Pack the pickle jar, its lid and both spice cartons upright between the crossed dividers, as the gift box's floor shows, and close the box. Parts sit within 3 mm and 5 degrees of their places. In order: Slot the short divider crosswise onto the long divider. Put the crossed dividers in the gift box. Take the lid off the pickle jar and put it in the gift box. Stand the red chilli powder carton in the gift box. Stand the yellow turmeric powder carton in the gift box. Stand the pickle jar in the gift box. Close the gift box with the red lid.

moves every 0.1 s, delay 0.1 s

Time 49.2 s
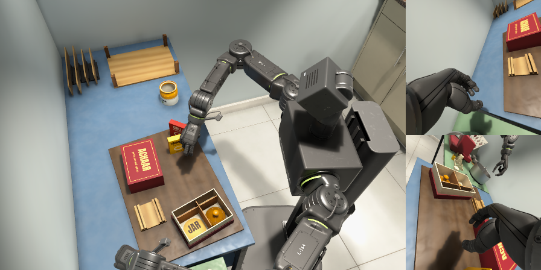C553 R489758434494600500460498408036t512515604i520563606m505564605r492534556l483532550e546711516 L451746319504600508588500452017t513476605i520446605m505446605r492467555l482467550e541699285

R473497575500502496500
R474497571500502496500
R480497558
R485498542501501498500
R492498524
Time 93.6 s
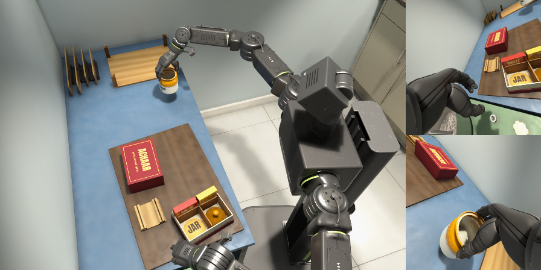C553 R464746525500600500414500449079t513497605i518590603m503585605r489583602l476582589e555704520 L491737320504600508588500452035t513485605i520436606m505437606r492467556l483467550e573707269

R512476446
R514489432
R515495425
R516498422
R516499422
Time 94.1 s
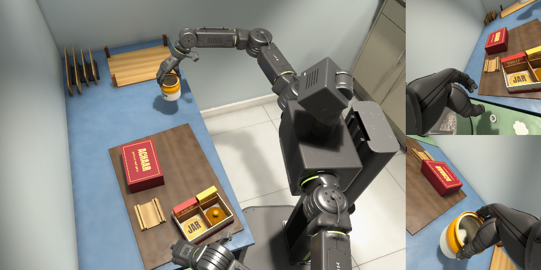C553 R469740499500600501414500450079t513497605i518590603m503585605r489583602l476582589e562704522 L491737320504600508588500452035t513485605i520436606m505437606r492467556l483467550e573707269

R516499422e495496498
R516499422i499494502e490492496
R516499422
R516500421
R516499422
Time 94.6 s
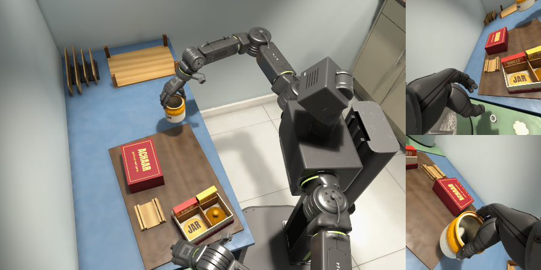C553 R476740467500600501414500450079t513497605i518591603m503585605r489583602l476582589e558701521 L491737320504600508588500452035t513485605i520436606m505437606r492467556l483467550e573707269

R516499422t498518502m501489501r501497501
R517499423e462483477
R517499423e459480472
R517499423e456479466
R516499423e454480460
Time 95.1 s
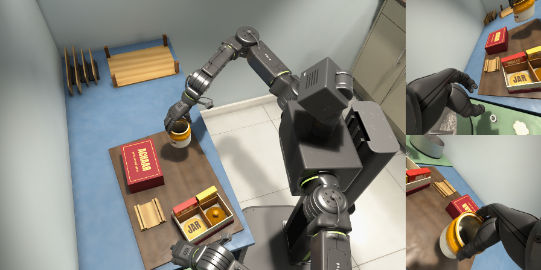C553 R482740435500600501414500449079t512496605i518591603m503585606r490583602l476582589e542695511 L491737320504600508588500452035t513485605i520436606m505437606r492467556l483467550e573707269

R516499423
R516499423
R516499424
R516499424e460487436
R516499424e465487432
